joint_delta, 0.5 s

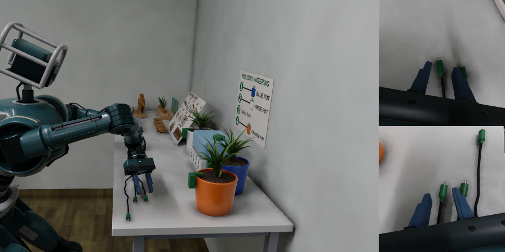R joints 110 0 -121 92 93 -98 -24, 452 -91 34, 21 -64 -74, -95 -31 0, 38. L joints 41 78 -44 104 -145 90 91, 455 567 37, 27 66 -70, 93 -38 1, 38. Torso joints 261. Base. Camera 319 -1343 584, 22 95 -23, 98 -20 8

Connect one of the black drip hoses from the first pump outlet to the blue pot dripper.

R484505471498485528504500 L478492488463483447501500 B500500500
